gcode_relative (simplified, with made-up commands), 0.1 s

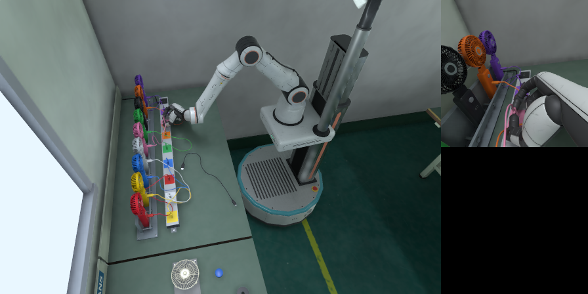R 746 -199 44, 72 -13 -68, -18 -98 -1, 0, tips 24 52 153, 29 83 156, 9 64 89, -15 61 79, -31 59 72. Base. Camera 688 956 1137, -15 -62 -77, -97 25 -1

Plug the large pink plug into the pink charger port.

G91 G1 X-0.4 Y-0.1 Z-0.5 A0.0 B0.0 C0.0 S0.0
